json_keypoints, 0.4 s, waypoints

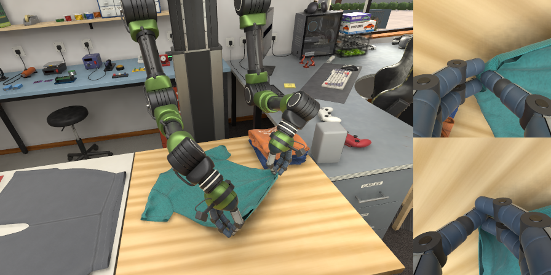R 744 -35 72, 17 17 -97, -67 -70 -24, 0, tips 0 -3 146, 12 2 146, -12 4 148. L 542 178 67, 3 -6 -100, 37 -93 6, 0, tips 0 7 147, 12 -6 147, -12 -6 147. Base. Camera 1134 -121 632, -83 9 -55, 15 99 -7
{"right": {"points": [723.0, -55.0, 188.4, 750.4, -27.7, 74.4, 736.9, -41.7, 69.6], "thumb": [0.0, -3.5, 145.6], "index": [11.5, 1.8, 146.5], "middle": [-11.5, 4.0, 147.7]}, "left": {"points": [538.6, 184.8, 187.0, 545.7, 168.6, 67.9, 538.3, 187.1, 66.6], "thumb": [0.0, 6.9, 146.5], "index": [11.5, -6.1, 147.2], "middle": [-11.5, -6.4, 147.5]}, "base": [0.0, 0.0, 0.000]}

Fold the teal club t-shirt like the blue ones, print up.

{"right": {"points": [726.4, -52.8, 182.9, 753.9, -25.4, 68.9, 740.5, -39.4, 64.0], "thumb": [0.0, 9.7, 139.0], "index": [11.5, -8.4, 141.6], "middle": [-11.5, -9.0, 141.7]}, "left": {"points": [539.5, 187.5, 183.5, 546.6, 171.4, 64.4, 539.2, 190.0, 63.1], "thumb": [0.0, -8.2, 139.3], "index": [11.5, 4.1, 142.5], "middle": [-11.5, 5.8, 142.0]}, "base": [0.0, -0.1, 0.000]}
